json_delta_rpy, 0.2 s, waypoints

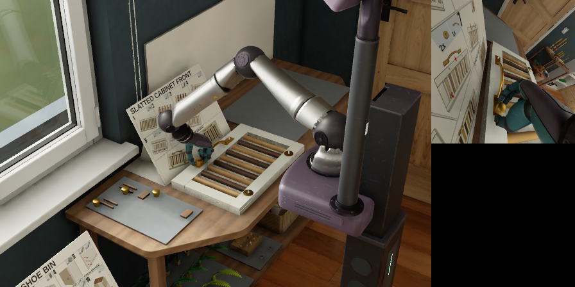R 594 -82 54, 0 -1 -100, -40 -92 1, 29, tips 14 25 125, 24 69 125, 6 69 126, -10 41 63, -21 39 57. Base. Camera -540 1453 1382, 47 -69 -55, -83 -56 -1

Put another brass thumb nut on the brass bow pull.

{"arm": {"position": {"x": 0.4, "y": -0.5, "z": -0.4}, "thumb": {"thumb_x": 1.0, "thumb_y": 0.0, "thumb_z": 0.0}, "index": {"index_x": -0.1, "index_y": -0.1, "index_z": 0.0}, "middle": {"middle_x": 0.3, "middle_y": 0.2, "middle_z": 0.4}, "ring": {"ring_x": 0.0, "ring_y": 0.0, "ring_z": 1.8}, "little": {"little_x": 0.1, "little_y": -0.3, "little_z": 2.7}}, "base": {"forward": 0.1, "left": -0.1, "turn_left": 0.0}}
